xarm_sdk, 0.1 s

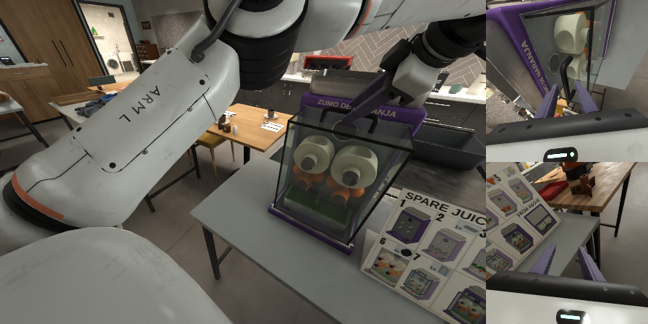R 404 -373 69, 69 -49 -53, -72 -55 -43, 56. L 635 113 477, 41 48 -77, -86 -7 -50, 44. Base. Head 40 36. Camera 138 57 621, 62 52 -59, 64 -77 0
right.set_servo_cartesian([404.1, -373.2, 69.5, -141.2, -47.2, -83.2])
right.set_gripper_position(375)
left.set_servo_cartesian([635.2, 113.1, 476.7, -147.2, 22.9, -71.5])
left.set_gripper_position(289)
base.move(0.0, 0.0, 0.0)
head.move(40.0, 36.0)

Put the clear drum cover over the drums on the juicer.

right.set_servo_cartesian([403.8, -373.4, 69.7, -141.1, -47.2, -83.3])
left.set_servo_cartesian([614.3, 98.8, 501.5, -147.2, 22.9, -72.3])
